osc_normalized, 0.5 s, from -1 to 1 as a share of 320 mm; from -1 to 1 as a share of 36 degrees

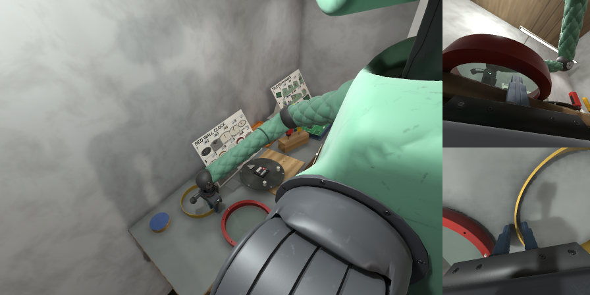R 635 -37 26, 0 0 -100, 100 -1 0, 24. L 379 -91 4, 46 -13 88, -27 -96 0, 0. Base. Camera 68 314 888, 61 -52 -60, -72 -67 -16

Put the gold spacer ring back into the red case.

[0.000, -0.001, 0.002, 0.000, 0.000, 0.000, 0.99, 0.000, 0.000, 0.000, 0.000, 0.000, 0.000, 1.00, 0.000, 0.000, 0.000]
